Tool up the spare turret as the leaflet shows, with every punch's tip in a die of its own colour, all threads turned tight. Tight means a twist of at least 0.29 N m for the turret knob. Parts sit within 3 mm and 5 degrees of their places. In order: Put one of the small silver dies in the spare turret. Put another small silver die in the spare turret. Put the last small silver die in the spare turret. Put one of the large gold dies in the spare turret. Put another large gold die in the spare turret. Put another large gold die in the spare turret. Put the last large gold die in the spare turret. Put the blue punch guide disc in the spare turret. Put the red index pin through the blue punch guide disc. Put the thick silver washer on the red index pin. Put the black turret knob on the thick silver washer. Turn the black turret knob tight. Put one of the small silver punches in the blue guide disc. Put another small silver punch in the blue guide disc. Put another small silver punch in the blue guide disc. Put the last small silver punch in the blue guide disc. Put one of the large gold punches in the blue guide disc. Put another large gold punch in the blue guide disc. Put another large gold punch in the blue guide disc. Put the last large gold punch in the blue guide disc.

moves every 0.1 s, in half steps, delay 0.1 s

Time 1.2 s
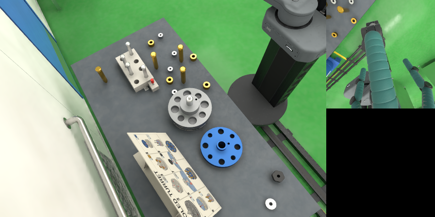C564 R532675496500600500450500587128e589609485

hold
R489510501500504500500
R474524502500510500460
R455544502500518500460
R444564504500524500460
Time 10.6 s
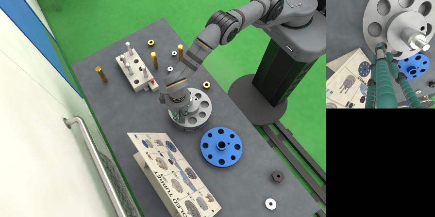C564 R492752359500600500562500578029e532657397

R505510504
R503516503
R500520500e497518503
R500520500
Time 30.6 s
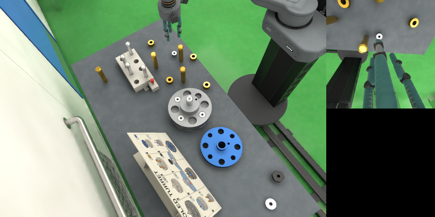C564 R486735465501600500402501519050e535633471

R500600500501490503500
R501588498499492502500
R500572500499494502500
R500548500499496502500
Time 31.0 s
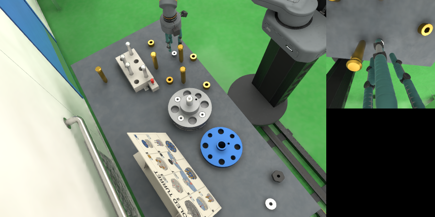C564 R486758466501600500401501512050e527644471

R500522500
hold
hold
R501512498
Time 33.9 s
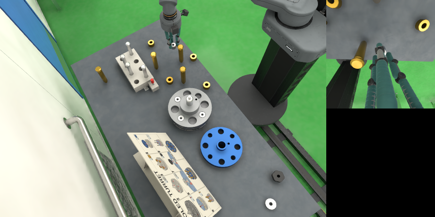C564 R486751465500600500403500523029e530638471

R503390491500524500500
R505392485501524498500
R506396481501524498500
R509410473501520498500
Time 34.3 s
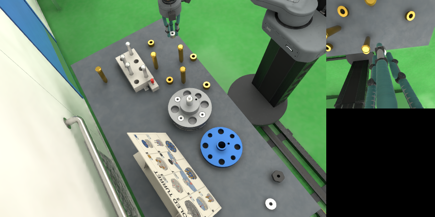C564 R487730464499600500407499538029e540627470

R513434462501518498500
R520476441501520498500
R526514422500520500500
R534536412500520500500
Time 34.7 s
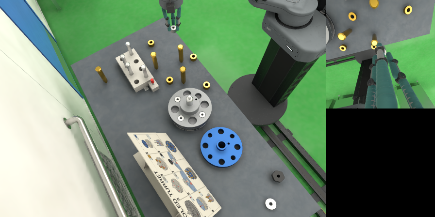C564 R490714455500600500416500554029e545622465

R535542408500522500500
R536544407500524500500
R536544407498524499500
R536546407498524499500
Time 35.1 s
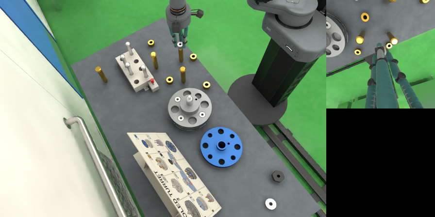C564 R496721438500600501424499565029e546622455

R535546408500524500500e495518446
R533546408500524500500
R533546408497522501500
R535548410497522501500
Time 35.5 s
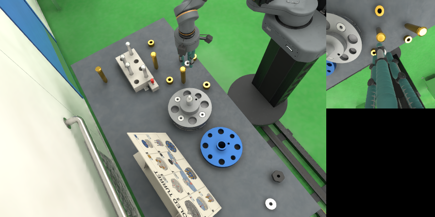C564 R505733416500600501439499579029e545625442

R535550410498524499500
R532552418498522499500
R527552427499520502500
R520546448499516502500
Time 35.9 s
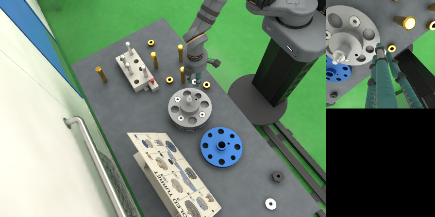C564 R512744397501600501453500588029e544631427

R513538468498512499500
R504522487
R499506497497502501500
hold
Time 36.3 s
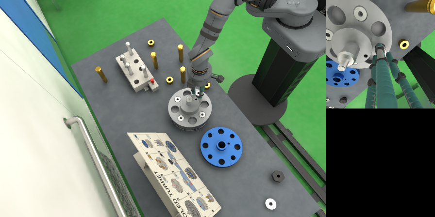C564 R515752389500600500461500592029e542636419

R502498501500500500500
hold
hold
R499502502
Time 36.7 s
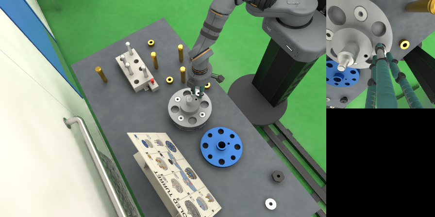C564 R515752389500600500462500592029e543636419

R499504502
R500508500
R500510500
R500514500
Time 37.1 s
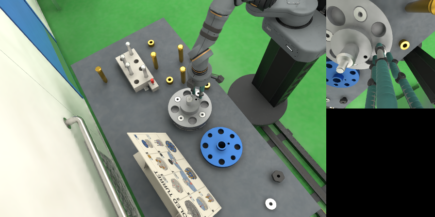C564 R515753389500600500462500592029e542637419

R500516500
R500514500
R500512500
hold
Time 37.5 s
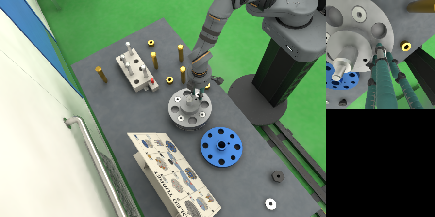C564 R515757389500600500462500592029e541639418

hold
hold
R500500500500500500510
R500500500500500500507
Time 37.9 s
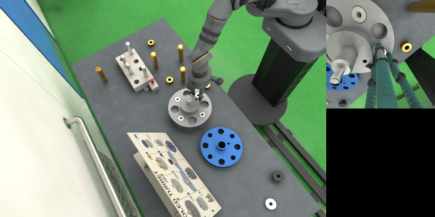C564 R515757389500600500462500592029e541639417

hold
hold
R500498500
R499478502500496500500
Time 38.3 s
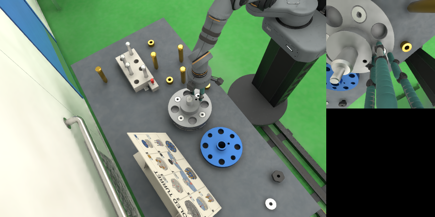C564 R515757389500600500462500592036e541639417

R501454504500490500522
R501432517500482500500
R499424534500474500500
R497432558500470500500
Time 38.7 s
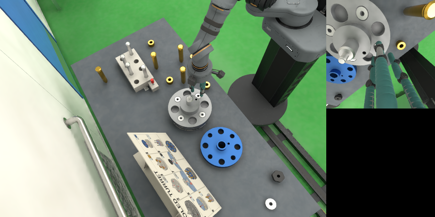C564 R515746391500600499453500588043e544633421

R498450582503468499500
R496474598503468499500
R497494602501468498500
R498508601501468498500
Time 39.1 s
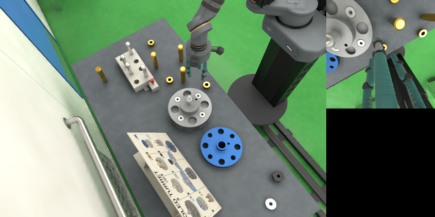C564 R514737409499600500433500574058e548625435

R497516596503470499500
R496520585503474499500
R496522579500476500500
R497528583500474500500
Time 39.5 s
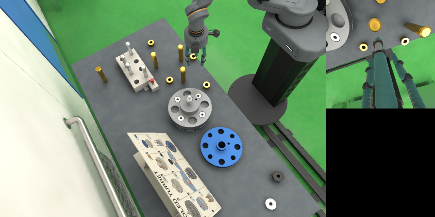C564 R514740427500600500420500560058e547623448

R498536592502470501500
R496546592502468501500
R496556585500468500500e474534550
R497564571500470500500
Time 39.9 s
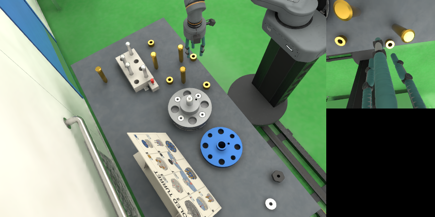C564 R513750448500600500408500538058e544626459

R498568554500474500500
R500560532502478501500
R500548513502484501500
R501526503
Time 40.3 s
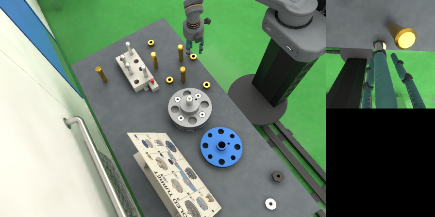C564 R512763458500600500402500520058e537635465

R499508502499498502500
hold
R500500500500500500500
R501502498
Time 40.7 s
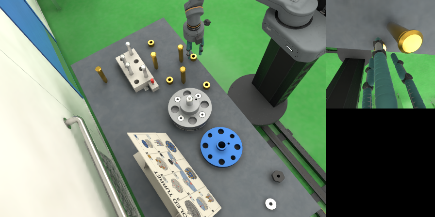C564 R513766458500600500402500518058e535638465

R500514500
R500524500500500500491
R498530499
R498528499
